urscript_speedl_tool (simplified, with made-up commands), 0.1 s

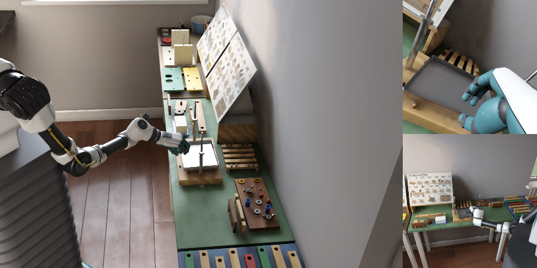R -53 1117 1475, 34 93 14, 93 -35 5, 20, tips 15 29 124, 24 64 125, 6 64 125, -10 41 65, -22 39 59. Base. Camera 1195, 2 57 82, 100 -3 0

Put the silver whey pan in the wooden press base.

speedl(in_tool([-0.031, 0.004, 0.000, 0.66, -0.17, -0.07]), a=5)
rq_move(203)
set_thumb([0.000, 0.000, 0.000])
set_index([0.000, 0.000, 0.000])
set_middle([0.000, 0.000, 0.000])
set_ring([0.000, -0.007, 0.011])
set_little([0.008, 0.002, 0.009])
set_base([0.000, 0.000, 0.00])
